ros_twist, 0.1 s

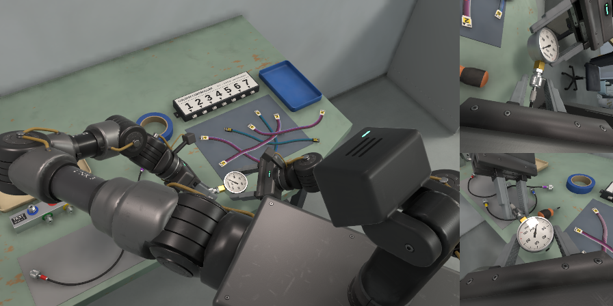R 438 318 99, -17 82 -55, 94 29 15, 62. L 384 372 94, 23 -69 -69, -60 -66 46, 31. Camera -242 99 1124, 58 21 -78, 41 -91 6

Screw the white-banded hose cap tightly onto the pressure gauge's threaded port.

right_twist: {linear: {x: 0.001, y: 0.000, z: 0.000}, angular: {x: 0.00, y: 0.00, z: 0.00}}
right_gripper: {position: 0.052}
left_twist: {linear: {x: 0.009, y: -0.003, z: 0.007}, angular: {x: -1.03, y: 0.87, z: 0.03}}
left_gripper: {position: 0.031}
